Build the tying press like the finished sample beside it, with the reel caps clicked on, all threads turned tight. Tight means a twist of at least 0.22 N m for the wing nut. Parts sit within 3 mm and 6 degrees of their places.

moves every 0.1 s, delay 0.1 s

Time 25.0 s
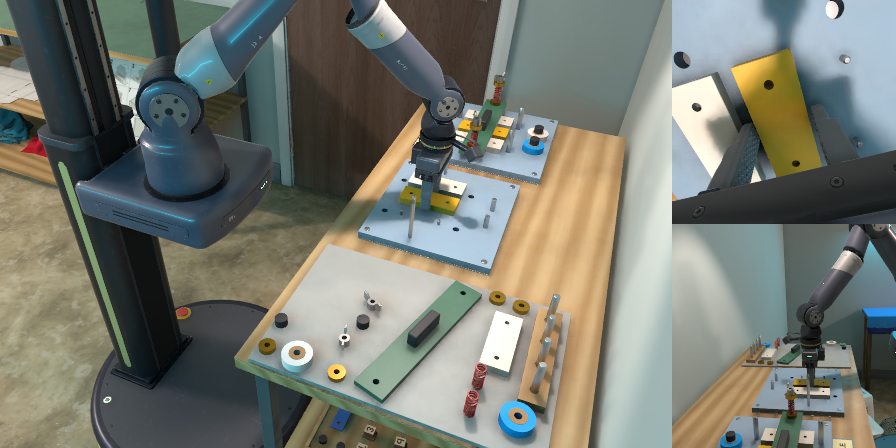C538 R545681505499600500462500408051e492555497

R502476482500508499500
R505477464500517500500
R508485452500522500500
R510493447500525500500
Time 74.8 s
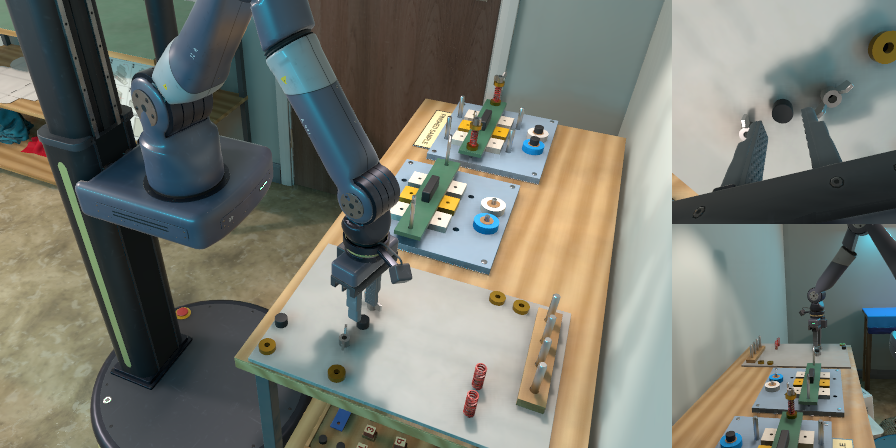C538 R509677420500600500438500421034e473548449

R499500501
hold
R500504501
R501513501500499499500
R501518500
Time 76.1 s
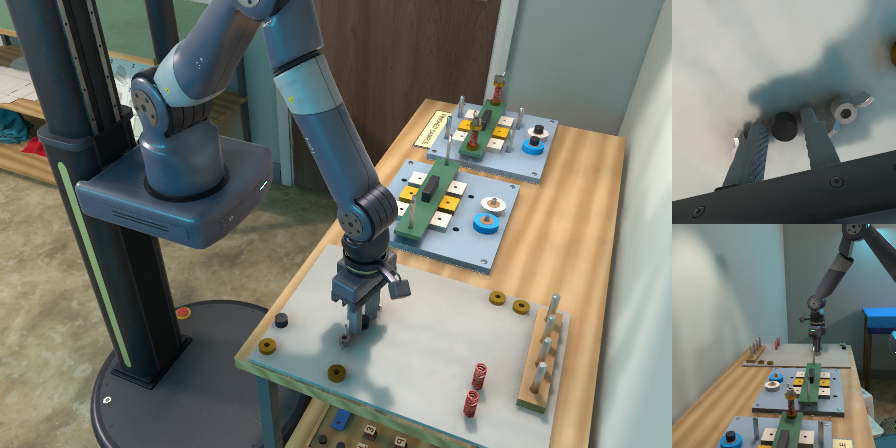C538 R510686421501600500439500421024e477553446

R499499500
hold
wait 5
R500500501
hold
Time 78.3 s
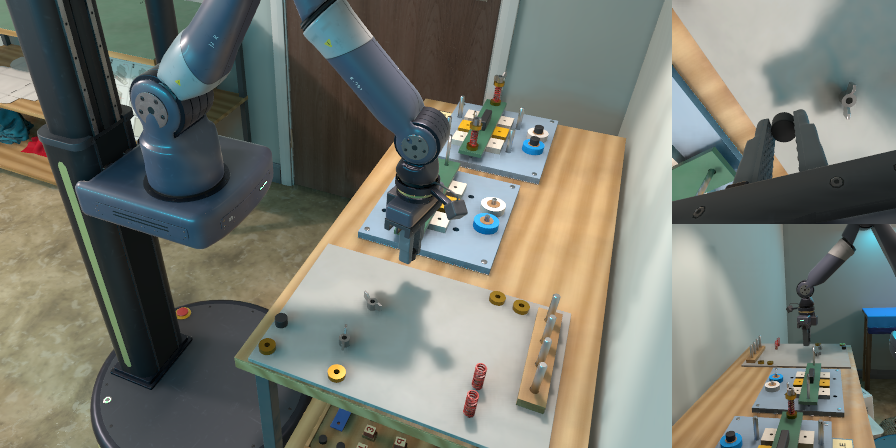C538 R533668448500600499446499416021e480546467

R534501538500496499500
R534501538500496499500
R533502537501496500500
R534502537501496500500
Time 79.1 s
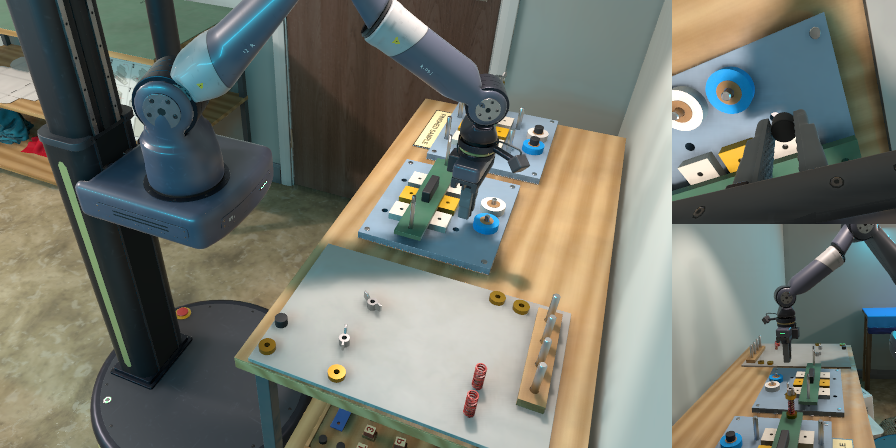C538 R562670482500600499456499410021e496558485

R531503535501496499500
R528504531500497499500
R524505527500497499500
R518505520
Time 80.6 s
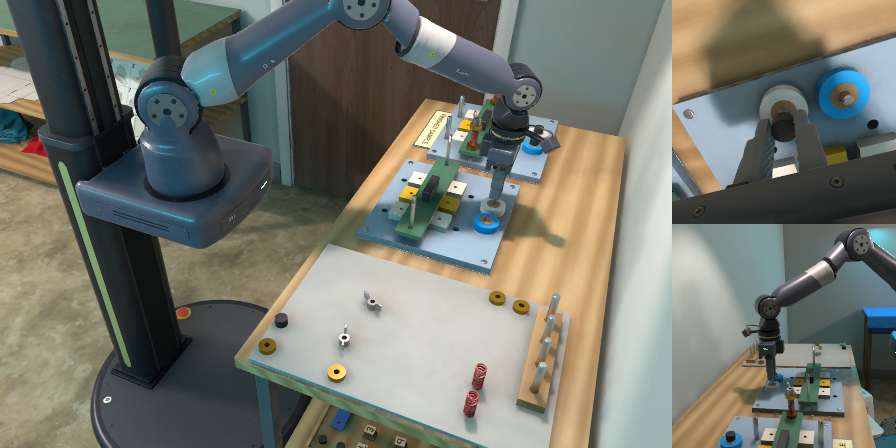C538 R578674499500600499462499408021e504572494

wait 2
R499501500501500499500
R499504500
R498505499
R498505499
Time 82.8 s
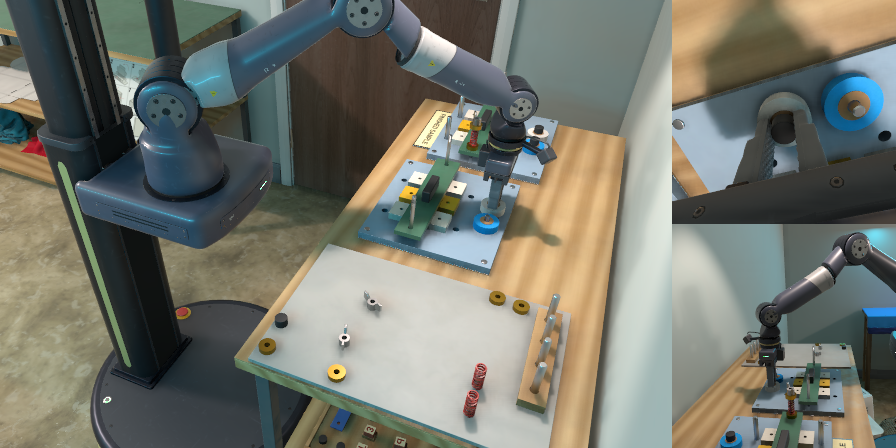C538 R578680500501600500461500408020e506575494

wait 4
R498499499501500500500
R498498499
hold
hold
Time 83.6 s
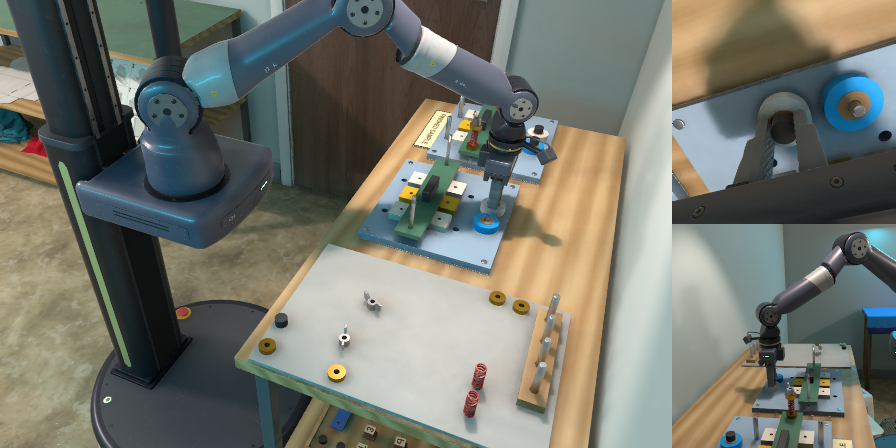C538 R578680500501600500461500408020e506575494

R498497500
hold
hold
R499499500500500500500
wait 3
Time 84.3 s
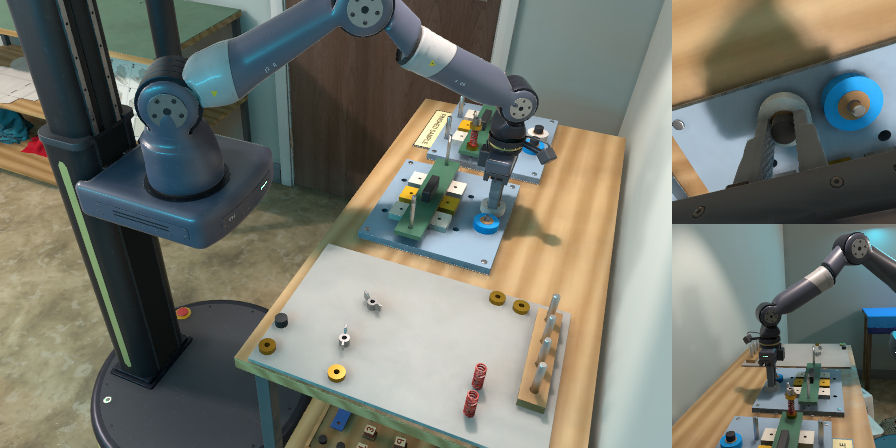C538 R578680500501600500461500408020e506575494

R499499499501500500510
hold
hold
hold
hold
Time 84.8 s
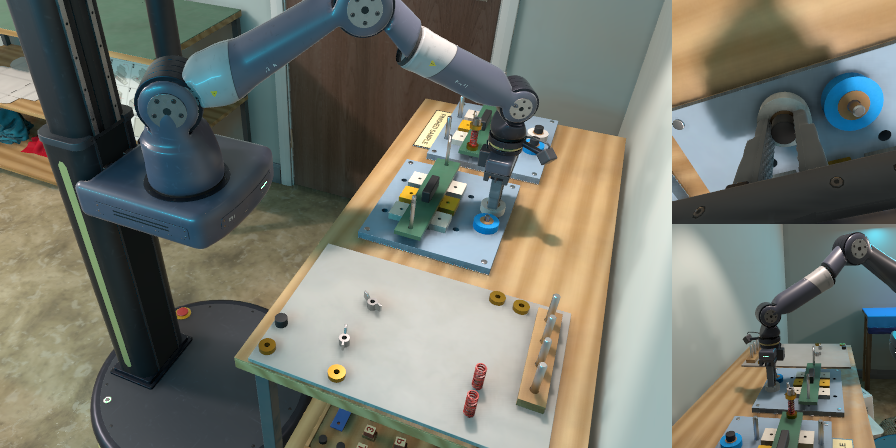C538 R578680500501600500461500408023e506575494

hold
hold
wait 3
R498495500
R498490500
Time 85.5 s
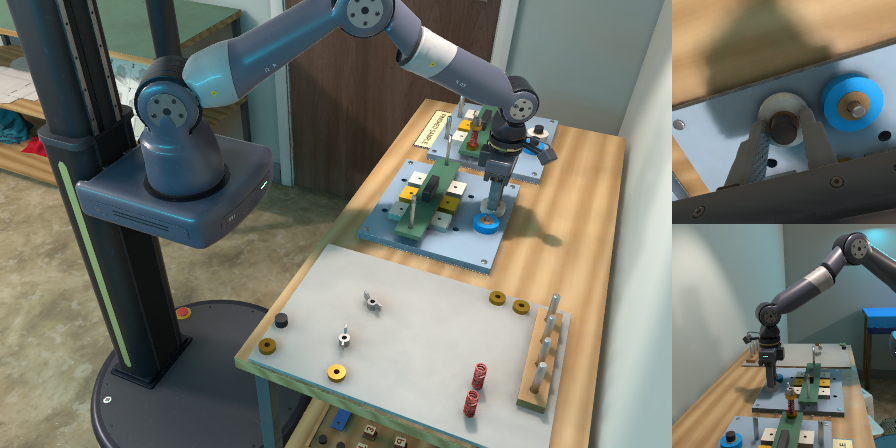C538 R578680499501600501461501408030e506575494

R498483500
R498477499
R494465496
R487456491
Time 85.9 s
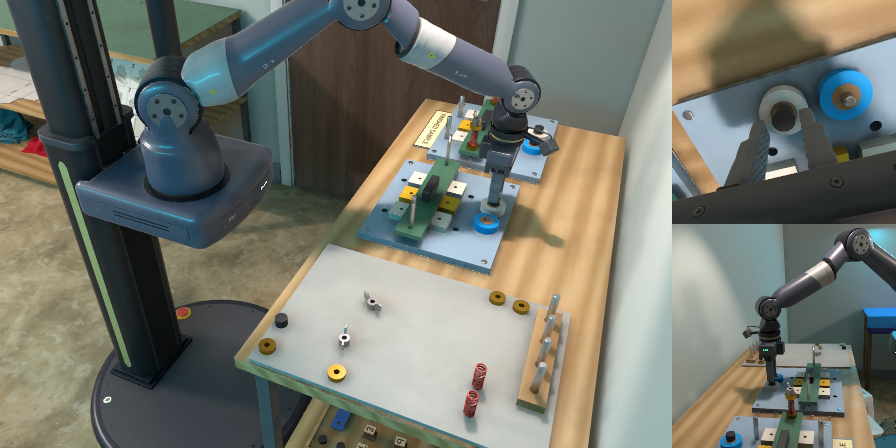C538 R577672499501600501461501408030e502569493

R476456483
R466466475
R460477470
R457486468
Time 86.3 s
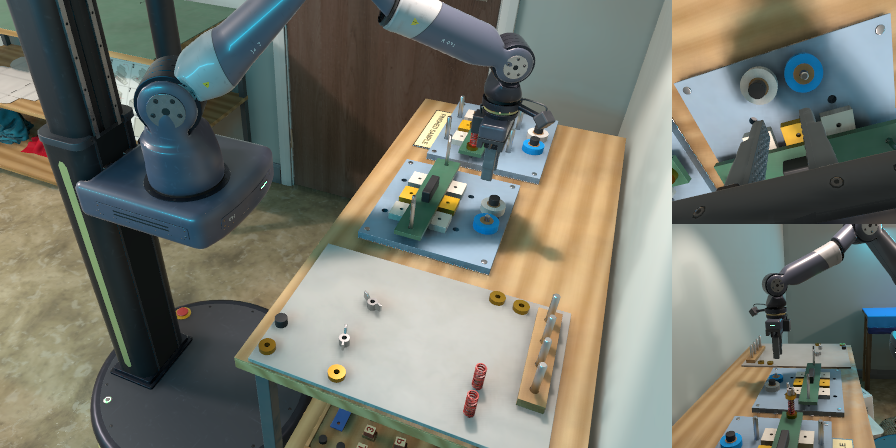C538 R566655491501600501461501408030e490553488

R454493466
R453498466
R453503466
R455505467
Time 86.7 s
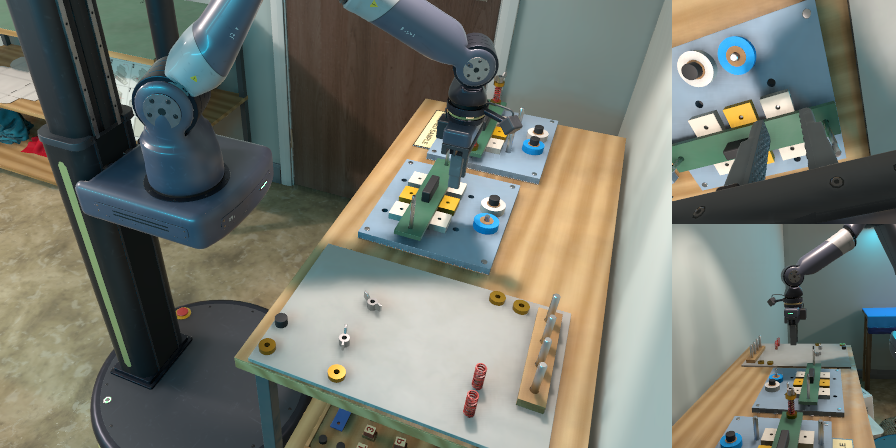C538 R547653476501600501461501408030e478542481

R455507467
R454508467499500501503
R455509467
R455510466
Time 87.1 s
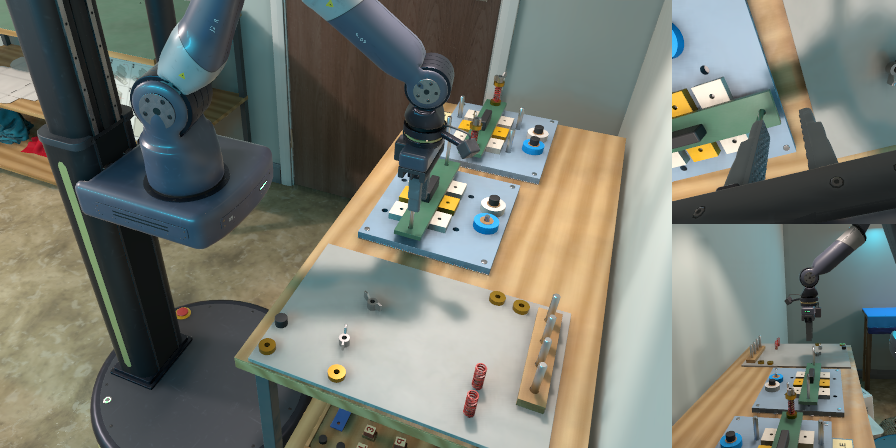C538 R528657462500600500461501408033e469537475

R455510467
R455510467
R455511467
R454512467
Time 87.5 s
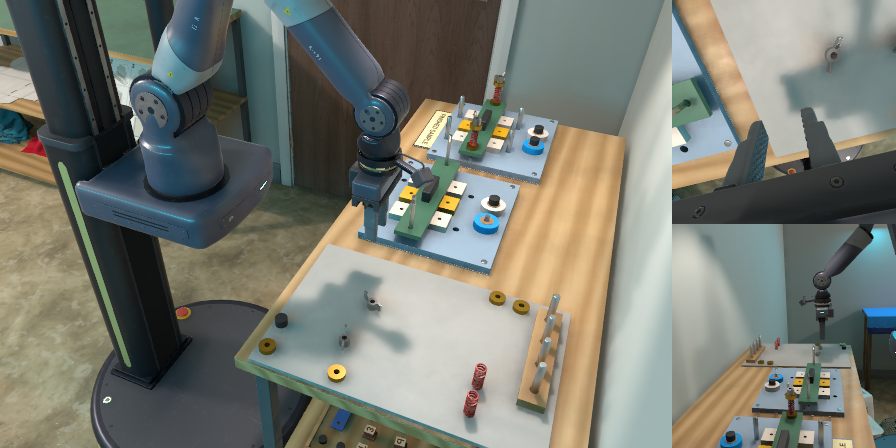C538 R509661447500600501461501408033e462535467

R456512467
R457513468
R459514469
R462514472
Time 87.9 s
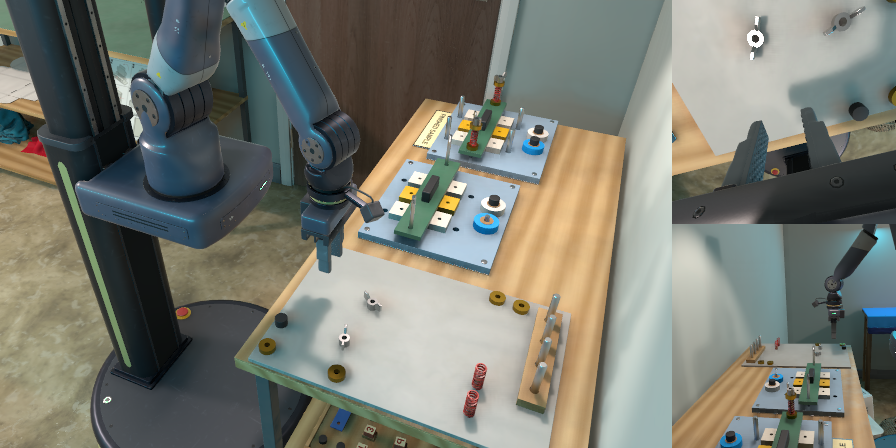C538 R491667432501600501461501408033e457535458

R466515475
R470516478
R479516484
R487514490
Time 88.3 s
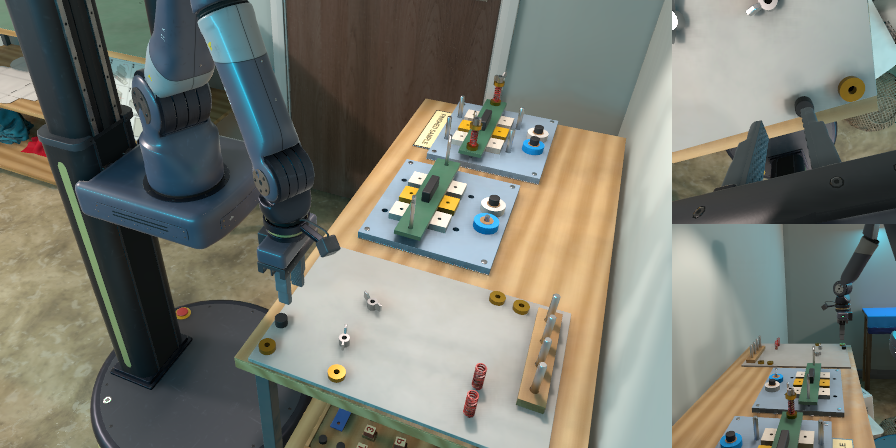C538 R477674422501600501461501408033e455538448

R494508495
hold
R500500500
hold
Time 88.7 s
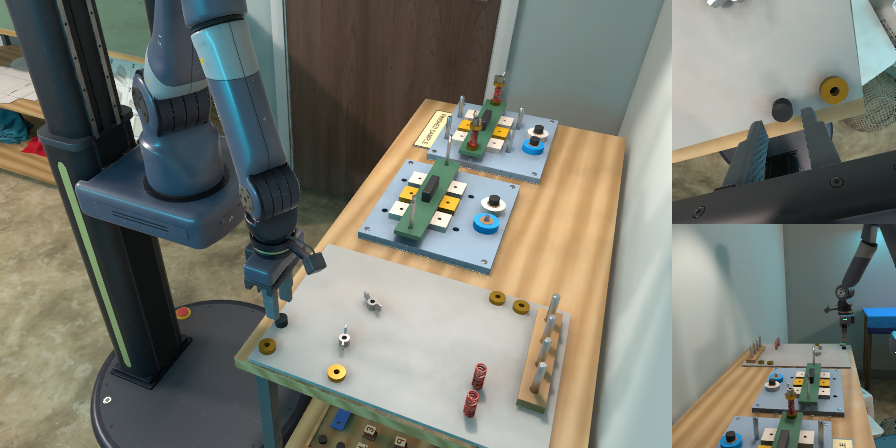C538 R475677420500600500461500408033e455540446

hold
hold
R500500501
R501500501
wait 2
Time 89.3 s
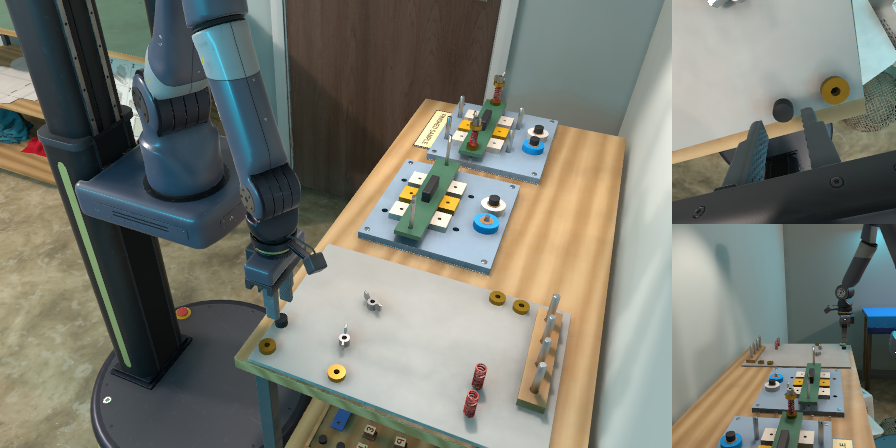C538 R475677420500600500461500408033e455540446

hold
R499510501
R499519501499500501500
R500521501
R500517500
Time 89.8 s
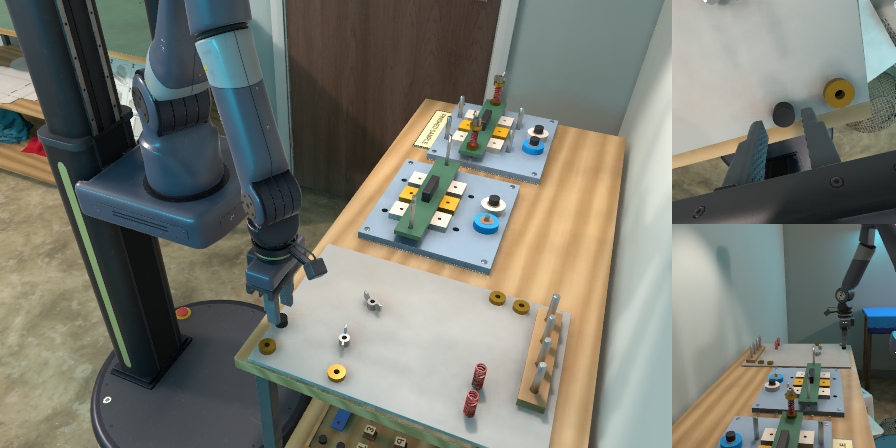C538 R475682420499600500461499408033e459544442

R500510500
hold
hold
R499499500500500499466
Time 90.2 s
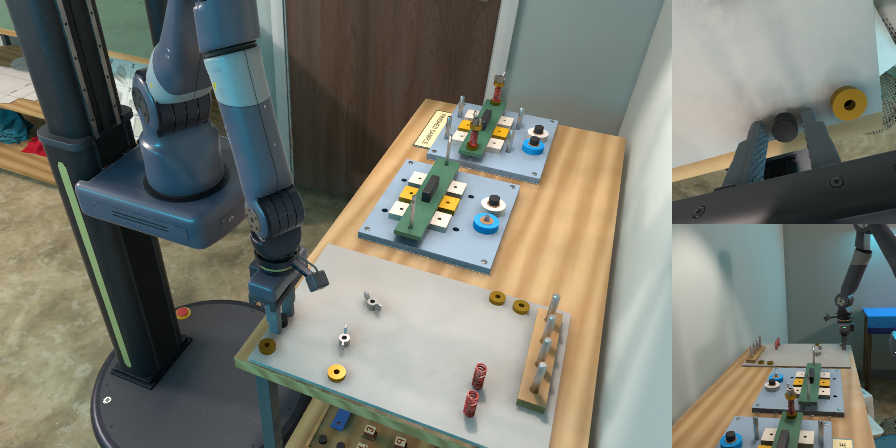C538 R475686420499600499461499408033e461546440

hold
hold
hold
hold
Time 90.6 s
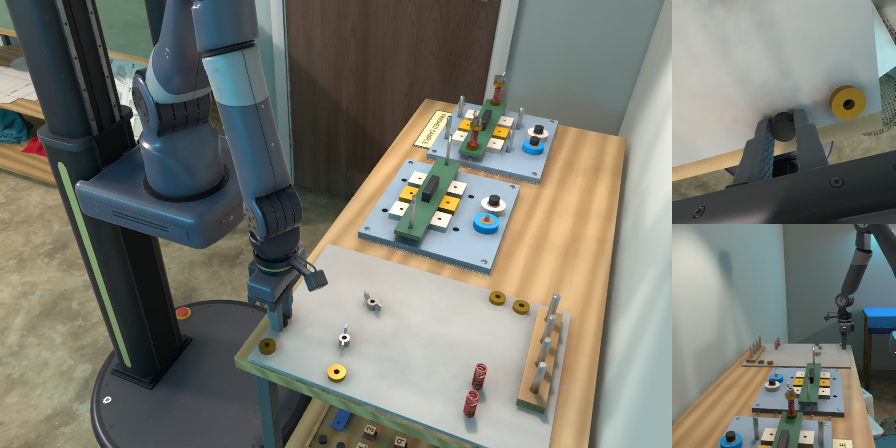C538 R475686420500600500461500408021e460546440

hold
R500492500
R502484502
R515479510
R529479520
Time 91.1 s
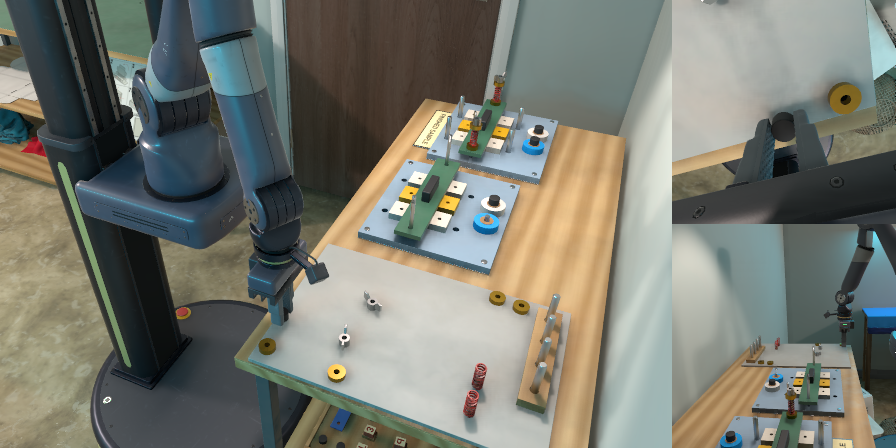C538 R478680422500600499461499408021e459542445

R540483526
R544488529
R545492530
R546494530
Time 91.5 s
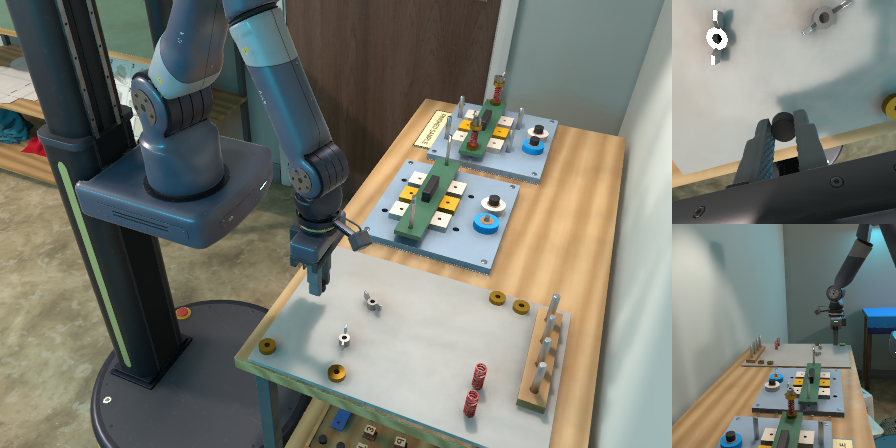C538 R496674434500600499461499408021e466540457

R545496530
R546497530501500500500
R546497530
R546498530
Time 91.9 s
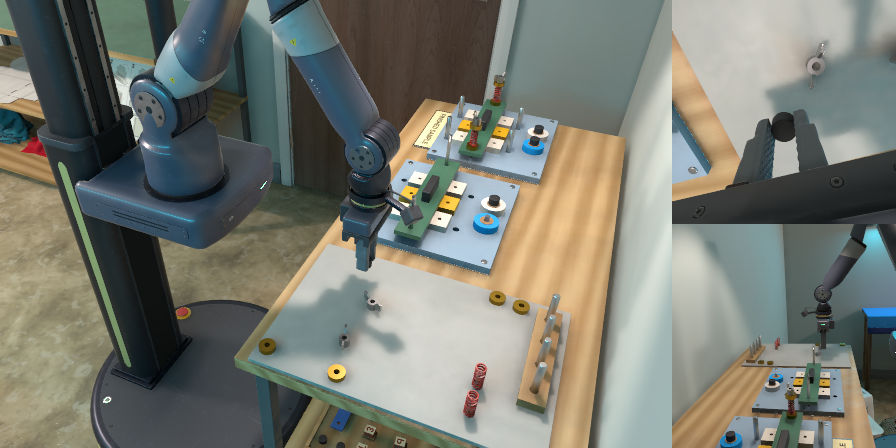C538 R516673448499600499461499408021e475542466

R545498529
R545497530
R547497530
R545498529
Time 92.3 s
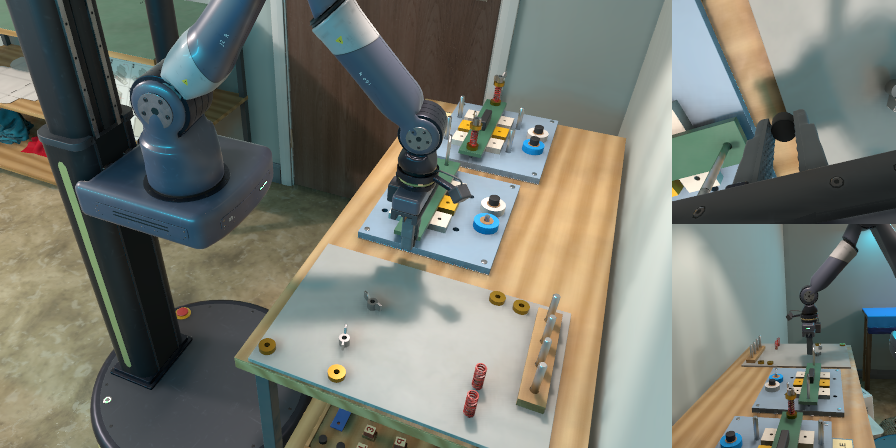C538 R535672461499600499461499408021e484547474

R545498529
R545498530
R543499528
R543500528
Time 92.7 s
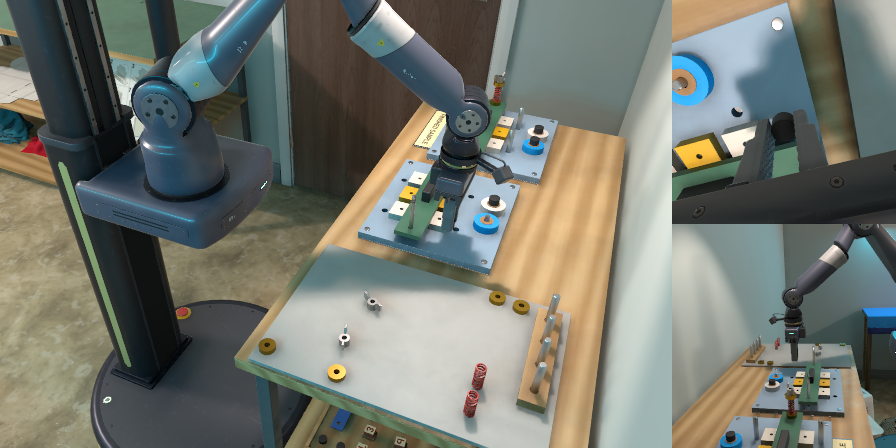C538 R555672474499600499461499408021e493555481

R539500525
R534501522
R525503516
R517504512501499500500
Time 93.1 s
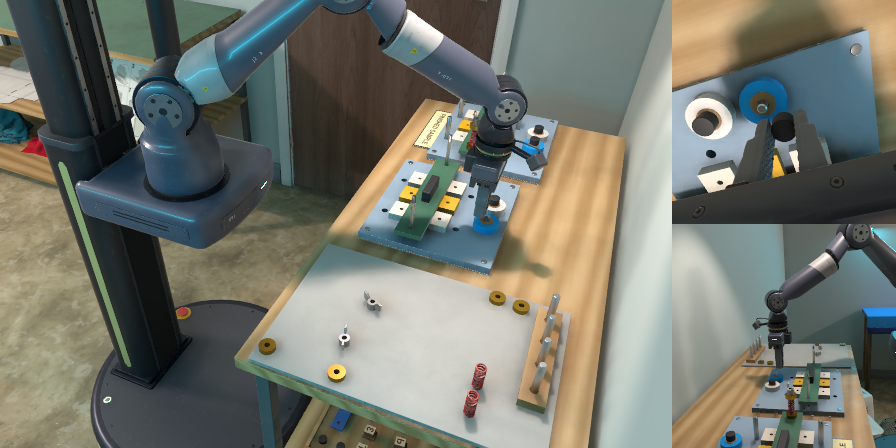C538 R569673484499600499461499408021e500565486

R508502505
R501500501
R499499500500500499500
hold
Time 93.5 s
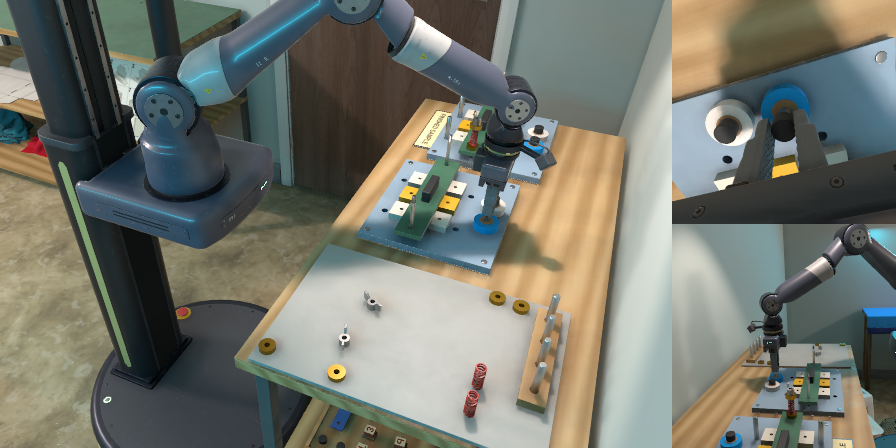C538 R572674486499600500462500408021e502567487

hold
R498499499
hold
R498500499
R498502498
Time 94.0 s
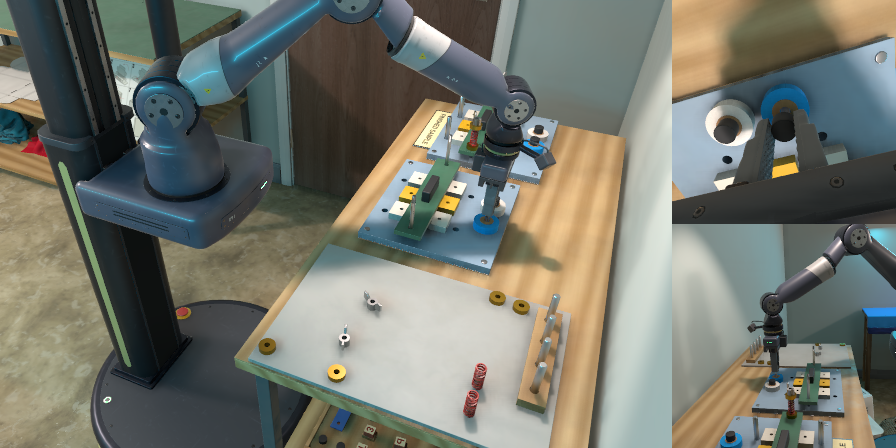C538 R571674486499600500462500407021e502567486

R498504498499500499500
R498504499
R499504500
R499504499
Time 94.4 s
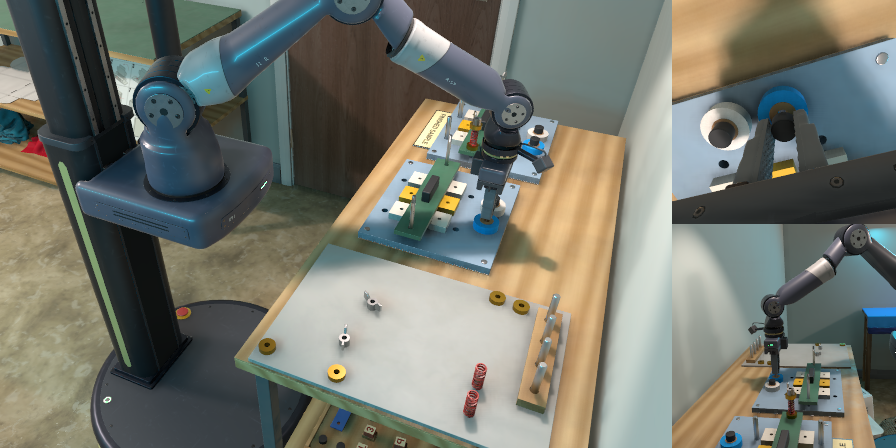C538 R571676485500600499462499408021e502568487

R499505499
R498506499
R498505500
R498505500
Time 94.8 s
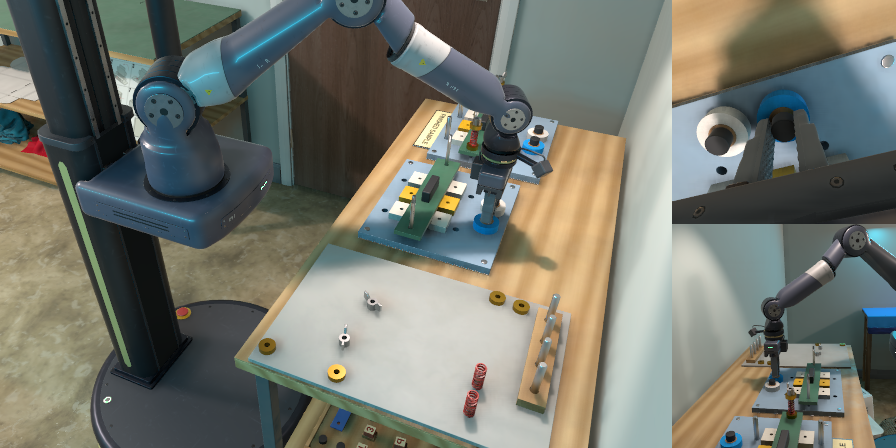C538 R571679485500600499462499407021e503569486

R498505499
R498506499
R498509499
R498511499
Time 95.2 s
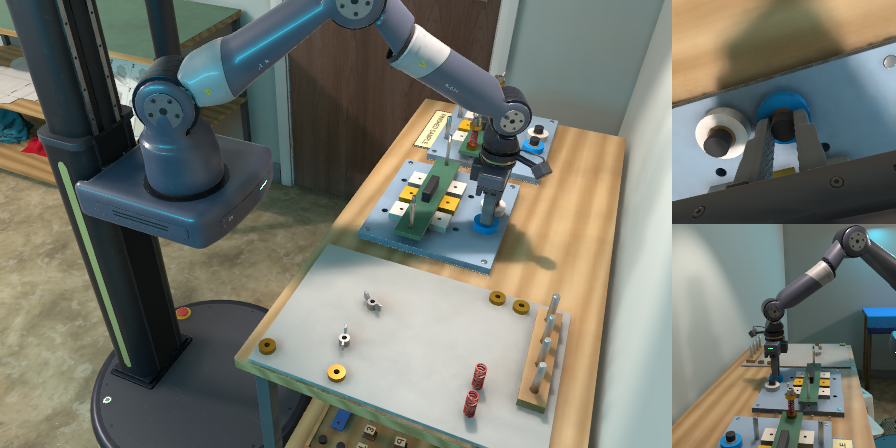C538 R571679485501600499462499407021e503569486

R498513499
R498516499
R498517499
R500499499
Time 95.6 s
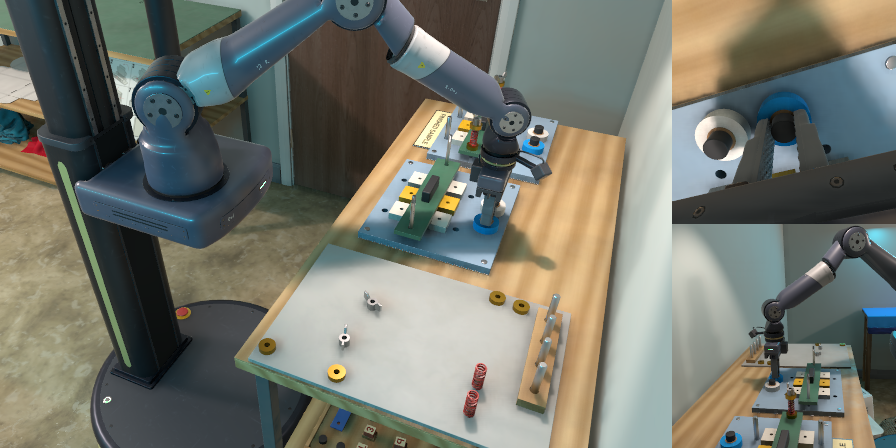C538 R572680485501600499462500408021e504570486

R499497499
hold
hold
hold
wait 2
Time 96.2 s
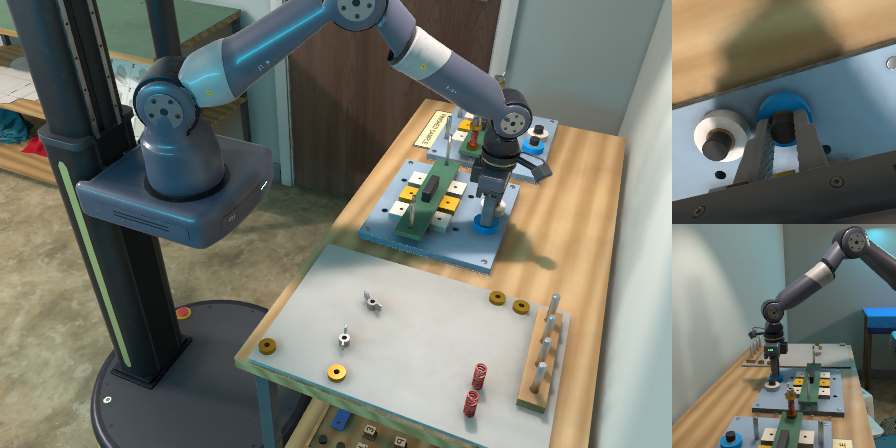C538 R572680485500600499462499408021e503570486

R498497499
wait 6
R499499500500500500500
hold
hold
hold
R499499499500500500510
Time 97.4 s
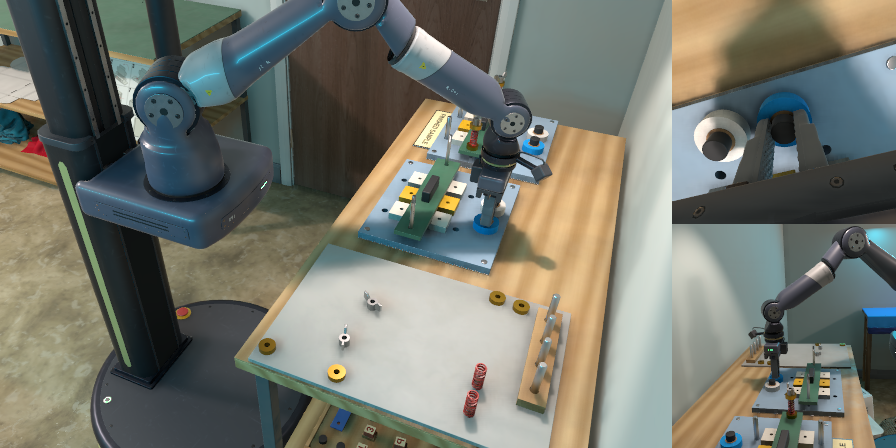C538 R572680485500600499462500408021e503570486

hold
hold
hold
R498499500
hold
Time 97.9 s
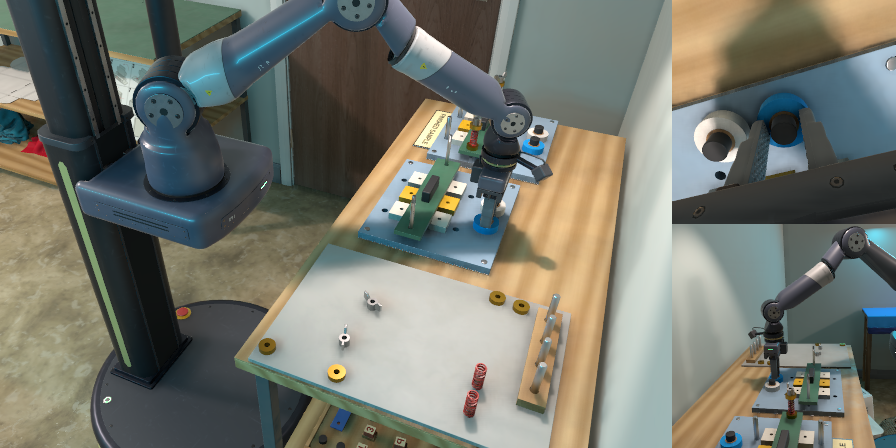C538 R572680485500600499462499408031e503570486

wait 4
R498498499
hold
hold
hold
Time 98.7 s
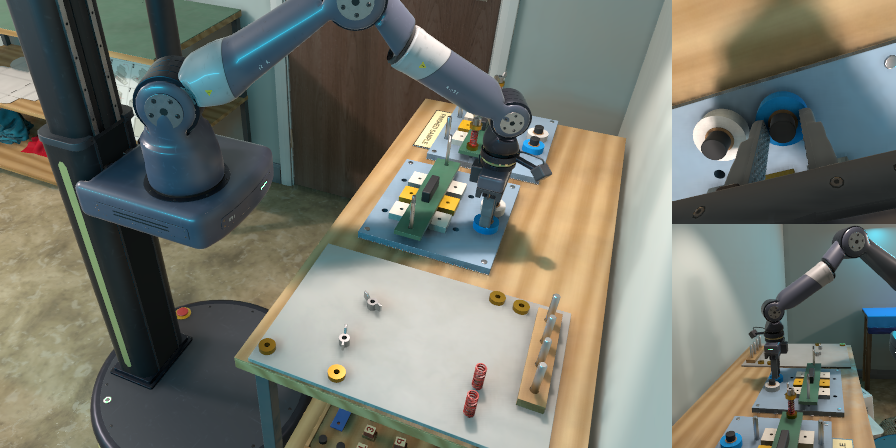C538 R571680485500600499462499408031e503569486

R498495500
R498490499
R498483499
R499479497
R502474485
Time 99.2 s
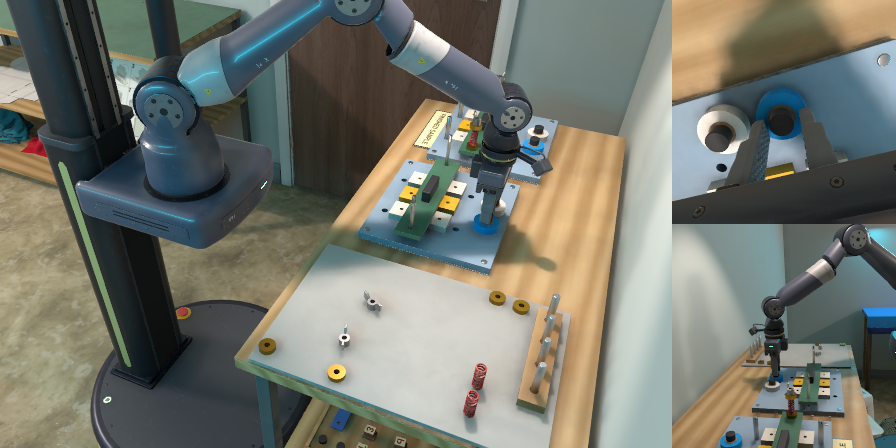C538 R571675485500600499462499408031e501566486

R505473470499500499500
R507479458499500498500
R509486452499500497500
R510492449499500497500
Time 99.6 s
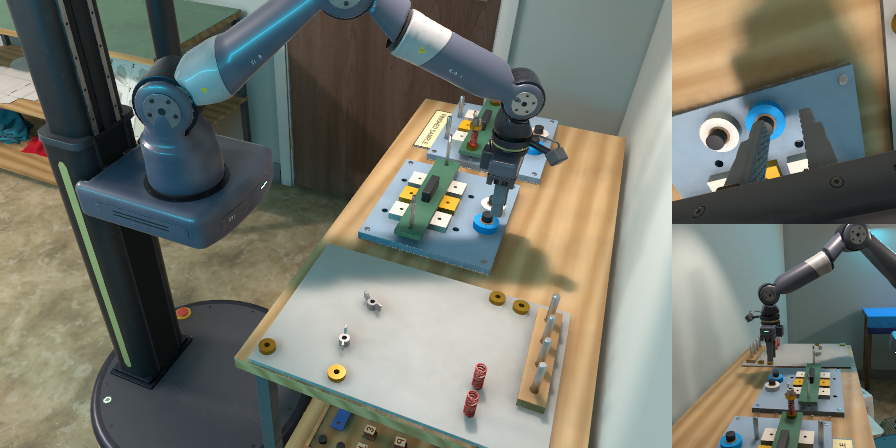C538 R574665471502600498462499407031e500564478

R510493450498499497493
R510494449498499497500
R510495449499500497500
R511496448499500497500
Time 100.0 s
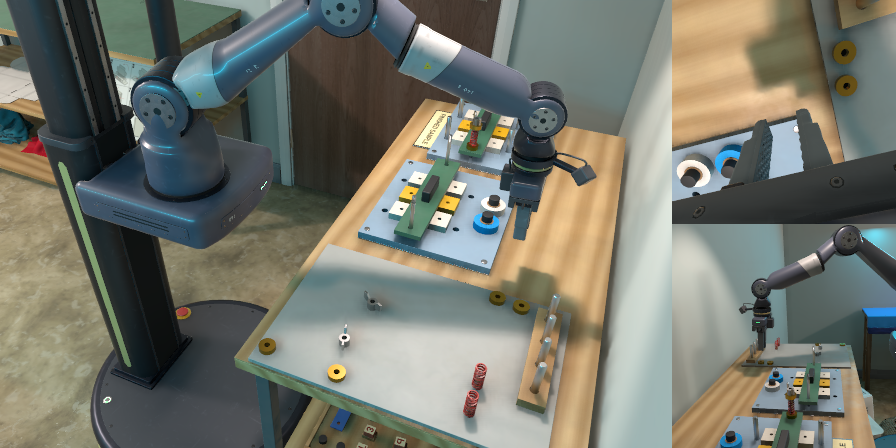C538 R580663450506600497463499407024e501569468

R511497449498500496500
R509499453
R508500459499500497500
R506503470
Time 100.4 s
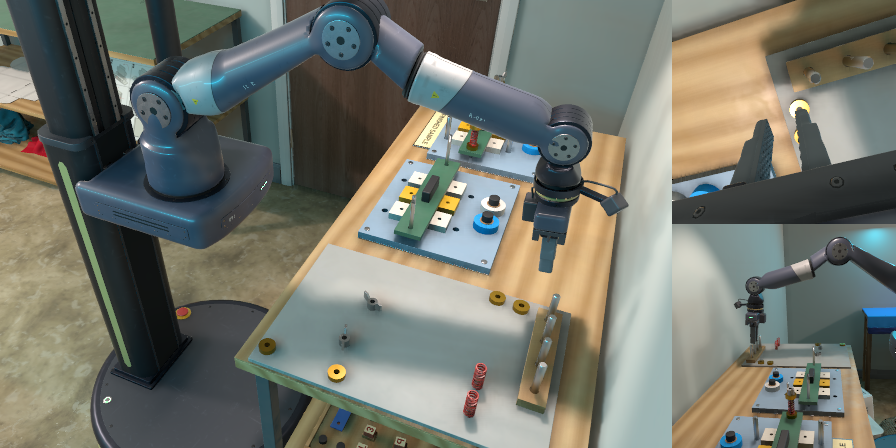C538 R585662429511599495463500407024e503579458

R503504481
R501502491499500499500
hold
hold
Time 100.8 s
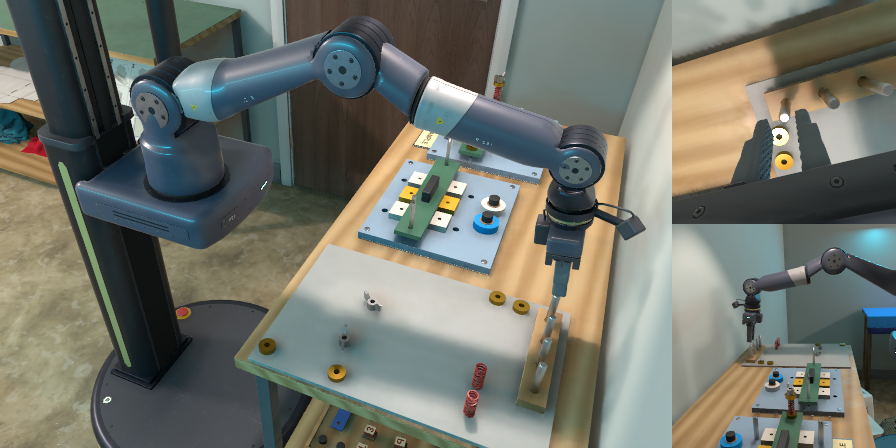C538 R587664421512599495463500407024e503583455

hold
hold
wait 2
R500500501
hold
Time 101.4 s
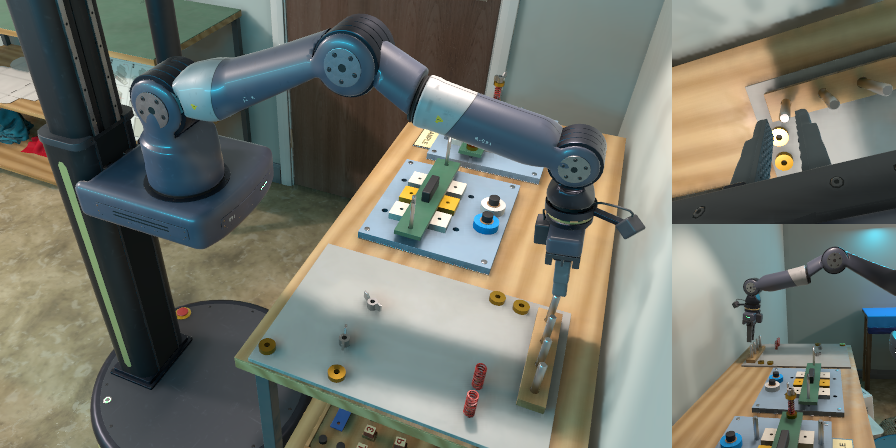C538 R587664422513599494463499407024e503583456

hold
hold
R499505500
R499513500
R499520500
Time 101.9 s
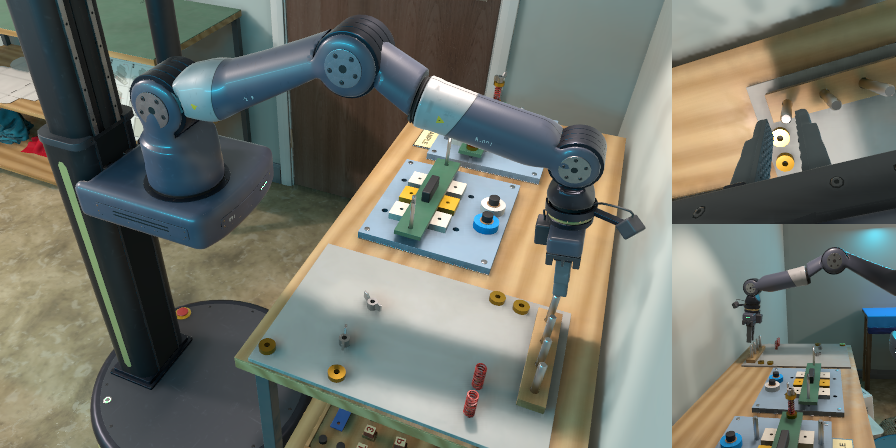C538 R587665422513599494463499407024e504584455

R499521500
R499518500
R499513500
R500506500
